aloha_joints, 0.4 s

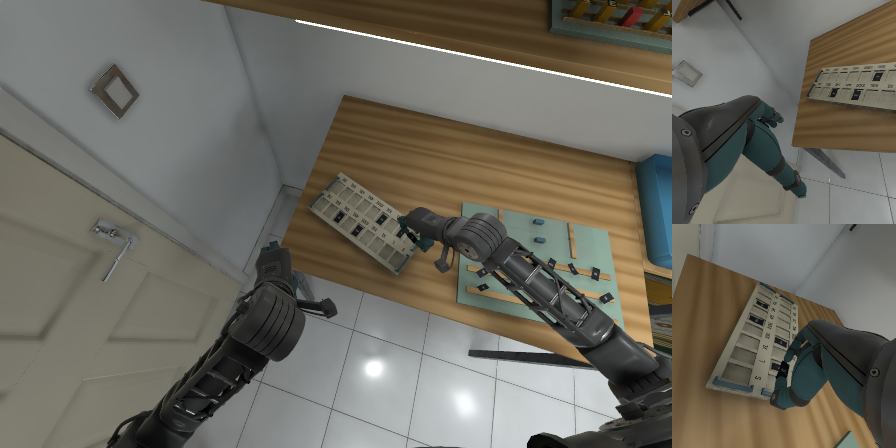R joints -16 47 -7 124 36 -57 9, 416 -279 69, 0 -1 -100, 93 37 0, 18, tips 17 21 107, 18 64 109, 6 45 63, -10 43 56. L joints 15 20 -51 136 -6 -107 52, 368 48 179, 0 0 -100, -100 0 0, 96, tips 15 12 123, 21 -106 124, 4 -106 125, -13 -107 122. Torso joints 555. Base. Head -15 66. Camera 217 -16 756, 39 -11 -92, -27 -96 0
[0.257, 0.350, -0.893, 2.371, -0.103, -1.861, 0.908, 1.00, 0.015, 0.012, 0.123, 0.021, -0.106, 0.124, 0.004, -0.106, 0.125, -0.013, -0.107, 0.122, -0.287, 0.817, -0.127, 2.170, 0.620, -0.999, 0.153, 0.19, 0.017, 0.021, 0.107, 0.018, 0.064, 0.109, 0.006, 0.045, 0.063, -0.010, 0.043, 0.056, 0.555, 0.000, 0.000, 0.000, -0.269, 1.160]

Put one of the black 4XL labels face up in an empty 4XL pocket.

[0.258, 0.348, -0.892, 2.372, -0.101, -1.863, 0.907, 1.00, 0.015, 0.012, 0.123, 0.021, -0.106, 0.124, 0.004, -0.106, 0.125, -0.013, -0.107, 0.122, 0.113, 0.841, -0.413, 1.929, 1.105, -1.037, -0.512, 0.03, 0.017, 0.024, 0.106, 0.019, 0.057, 0.106, 0.006, 0.045, 0.062, -0.010, 0.043, 0.056, 0.555, 0.000, 0.000, 0.000, -0.269, 1.160]
